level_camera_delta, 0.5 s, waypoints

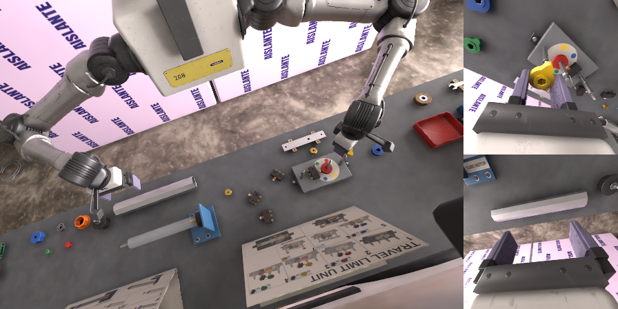R -477 628 215, 0 100 0, -96 0 -29, 94. L 256 716 351, 1 100 0, -72 0 -69, 39. Base. Camera 851, -16 89 44, 98 18 0

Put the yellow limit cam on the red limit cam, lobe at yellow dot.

R500500500 L450505470500466501463 B500500500
